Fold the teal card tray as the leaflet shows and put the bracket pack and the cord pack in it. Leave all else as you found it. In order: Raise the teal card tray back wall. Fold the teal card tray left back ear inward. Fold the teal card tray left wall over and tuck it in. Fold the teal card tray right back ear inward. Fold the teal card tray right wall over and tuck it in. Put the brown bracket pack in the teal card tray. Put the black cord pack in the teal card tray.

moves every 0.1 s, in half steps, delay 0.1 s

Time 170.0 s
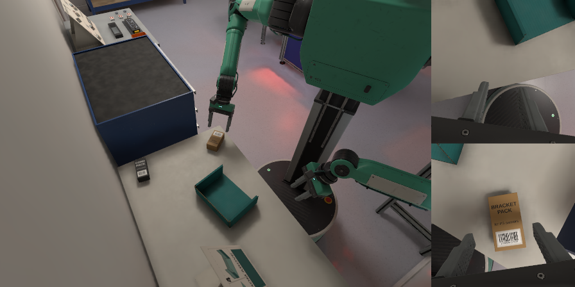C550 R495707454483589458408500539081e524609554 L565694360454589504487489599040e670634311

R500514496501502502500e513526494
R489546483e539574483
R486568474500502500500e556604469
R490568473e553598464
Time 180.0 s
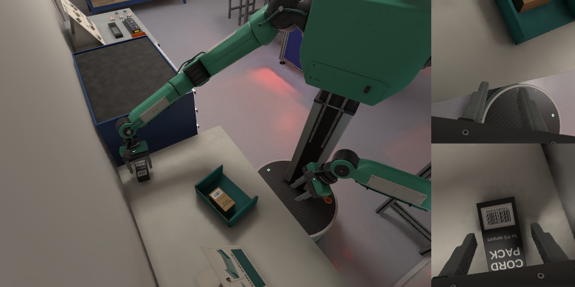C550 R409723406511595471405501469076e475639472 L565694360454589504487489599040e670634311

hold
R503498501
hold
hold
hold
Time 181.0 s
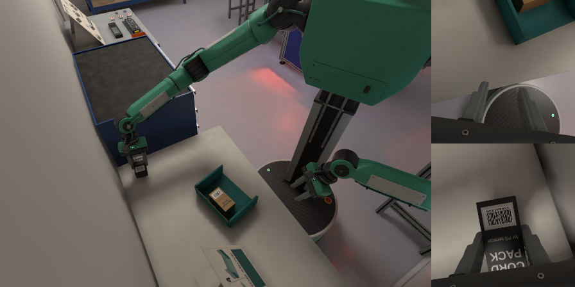C550 R409712406509595471405499469049e474637478 L565694360454589504487489599040e670634311

R564428485499492498500
R589460477500490500500
R604484474500488500500
R609492474499488498500
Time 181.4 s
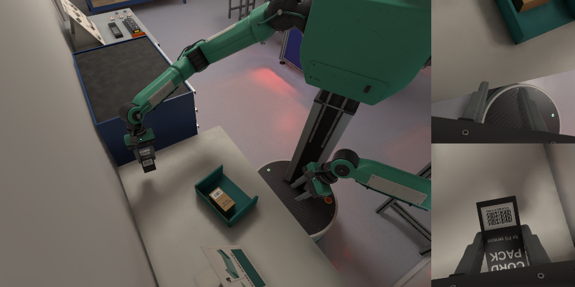C550 R423700402510595471407499463049e474633489 L565694360454589504487489599040e670634311

R609496474501488497500
R608498472500488500500e515518509
R608498472500488500500
R609496474499488498500
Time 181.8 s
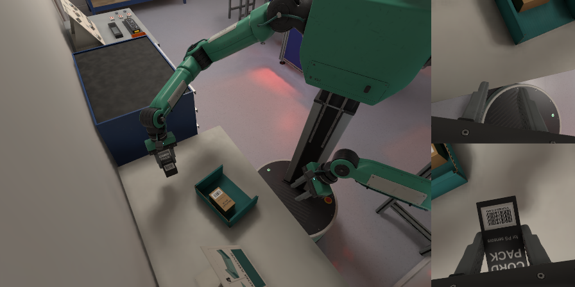C550 R446700396513595473411500455049e477634495 L565694360454589504487489599040e670634311

R609496474499488498500
R608498472500488500500
R608498472500488500500
R606496473500488500500e520532483
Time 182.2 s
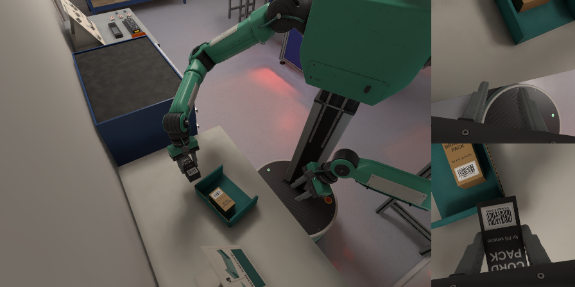C550 R469700390516595474415500448049e480638495 L565694360454589504487489599040e670634311

R605496476499488498500
R606498473499488498500
R606502473500488500500
R606508473500488500500
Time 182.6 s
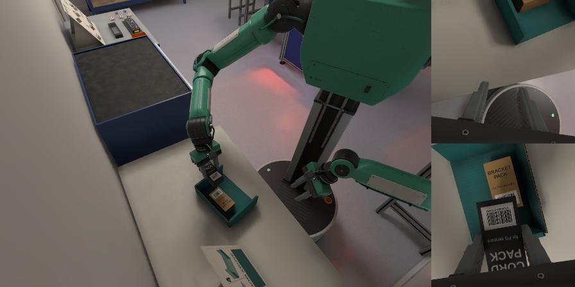C550 R491700384518595475420500440049e484644491 L565694360454589504487489599040e670634311

R604514474500488500500
R597518477500490500500e536542463
R560512486499494498500
R521504496
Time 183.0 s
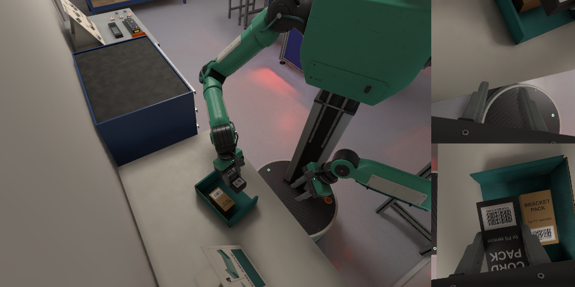C550 R512704378520595477425500434049e490652484 L565694360454589504487489599040e670634311

hold
hold
hold
hold
R502498503
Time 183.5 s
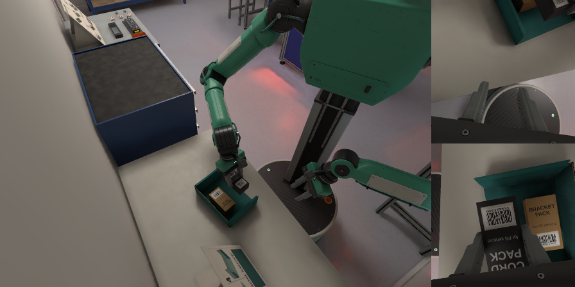C550 R513704378521595477425500434049e491654483 L565694360454589504487489599040e670634311

R500498504
hold
hold
hold
R503532501
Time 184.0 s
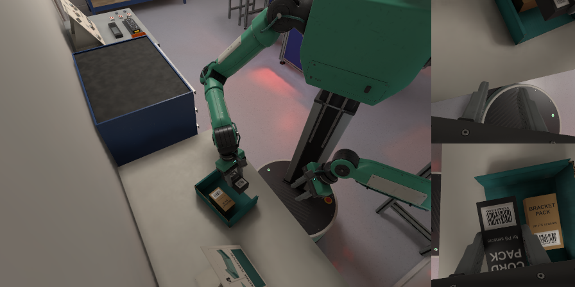C550 R513704378521595477425500434049e491653484 L565694360454589504487489599040e670634311

R503566501
R503580501
R500574500
R501554502
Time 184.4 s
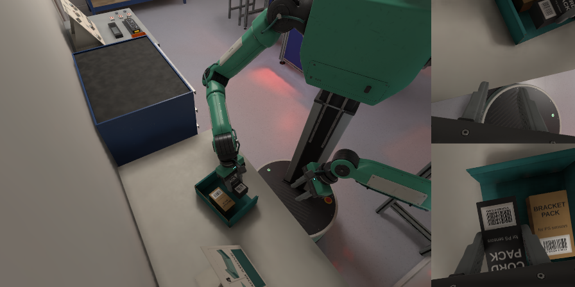C550 R513716378521595477425501434049e494656484 L565694360454589504487489599040e670634311

R501530502
R501510502
R503502501501500502510
R501502502500500500506
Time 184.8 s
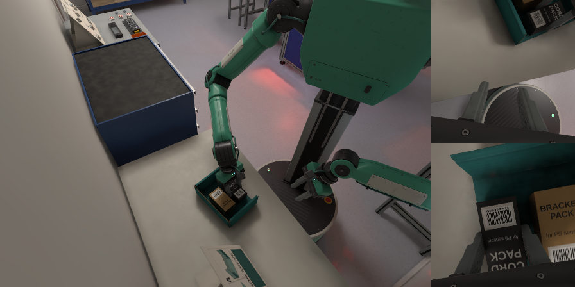C550 R513724378521595477425500434049e496657483 L565694360454589504487489599040e670634311

hold
R501498502500500500500
hold
hold
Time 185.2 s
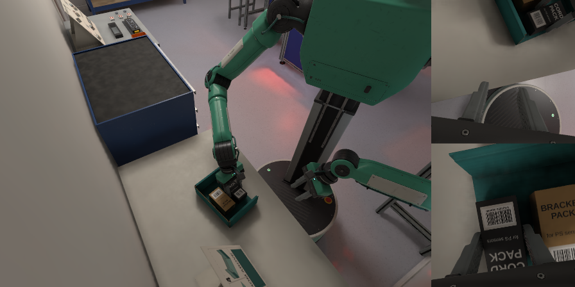C550 R513724379521595477425500434055e496657483 L565694360454589504487489599040e670634311

hold
hold
R501460502e494496502
R501422502e483488503
R499408503e476482503
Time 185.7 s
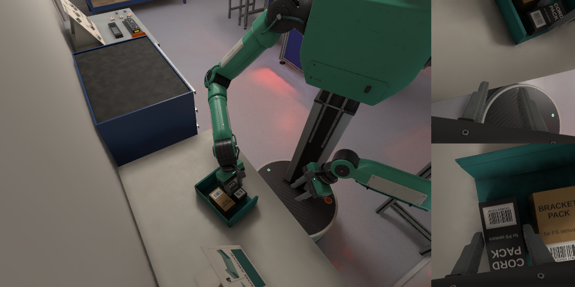C550 R513719378521595477425500434055e496657483 L565694360454589504487489599040e670634311

R495410508500500500505e473478503
R484416520e471470514
R472424534500500500509
R463432547
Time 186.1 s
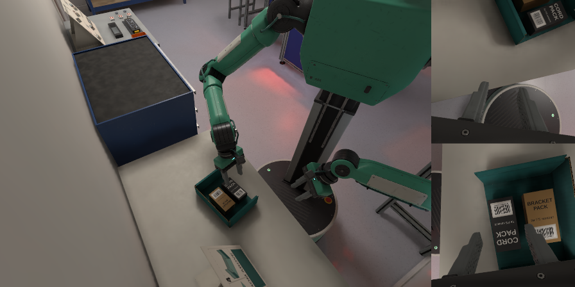C550 R510700381521595477425500434065e490652486 L565694360454589504487489599040e670634311

R457438551500500500505
R455442552
R460446549
R476464529
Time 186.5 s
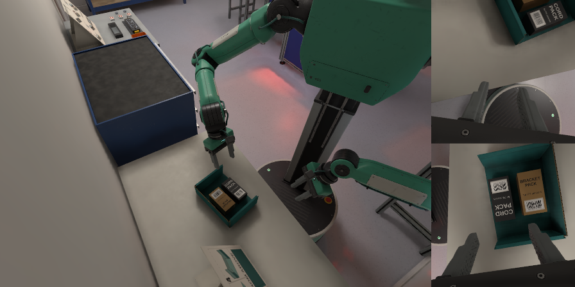C550 R501687392520595476425500434070e483640496 L565694360454589504487489599040e670634311

hold
R503498501
hold
hold
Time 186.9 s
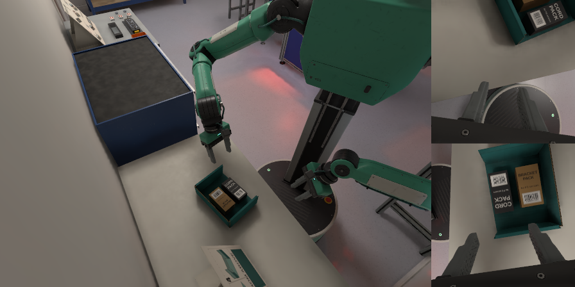C550 R498684394521595476425500434070e480635500 L565694360454589504487489599040e670634311

hold
hold
hold
hold
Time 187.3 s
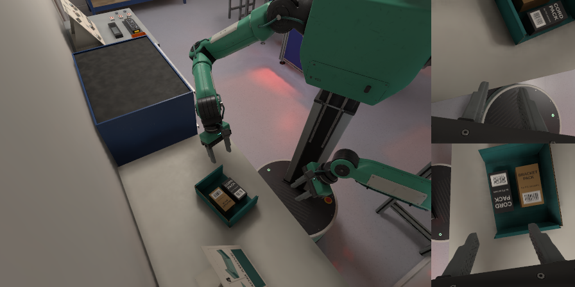C550 R498684394521595476425500434070e480635500 L565694360454589504487489599040e670634311

hold
hold
hold
hold
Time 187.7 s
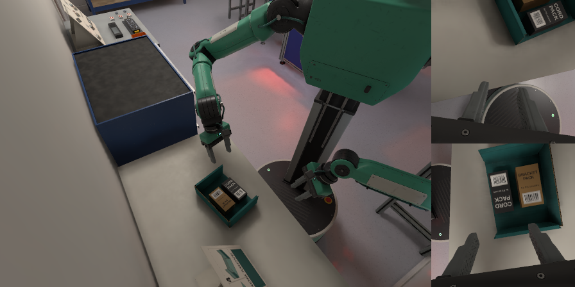C550 R498684394521595477425500434070e480635500 L565694360454589504487489599040e670634311

done
